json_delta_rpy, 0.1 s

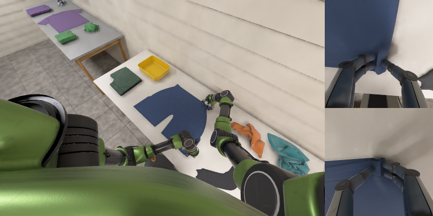R 651 -263 817, 1 0 -100, -50 -87 -1, 21, tips 0 -21 145, 12 17 146, -12 18 147. L 232 -145 818, 0 0 -100, -50 -87 0, 14, tips 0 14 146, 12 -17 146, -12 -17 146. Base. Camera 96 14 1665, 47 11 -88, 22 -97 0

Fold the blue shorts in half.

{"right": {"position": {"x": 0.2, "y": 0.4, "z": 0.3}, "grip": 0.16, "index": {"index_x": 0.0, "index_y": -1.0, "index_z": 0.0}, "middle": {"middle_x": 0.0, "middle_y": -1.0, "middle_z": 0.1}}, "left": {"position": {"x": 0.1, "y": 0.8, "z": 0.0}, "grip": 0.04, "thumb": {"thumb_x": 0.0, "thumb_y": -1.4, "thumb_z": 0.0}, "index": {"index_x": 0.0, "index_y": 1.0, "index_z": 0.0}}}
